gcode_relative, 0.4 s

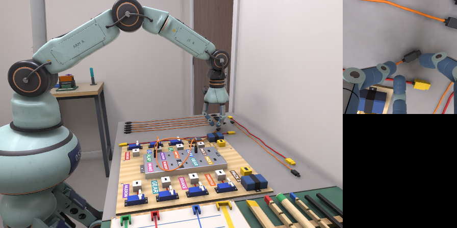R 614 -12 40, 1 1 -100, 96 -28 0, 27, tips 0 -14 147, 32 19 147, -12 6 146. Base. Camera 302 -831 367, 15 94 -31, 98 -17 -4

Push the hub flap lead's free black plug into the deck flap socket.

G91 G1 X0.7 Y-0.1 Z-22.1 A-0.3 B0.4 C-0.4 S27.1
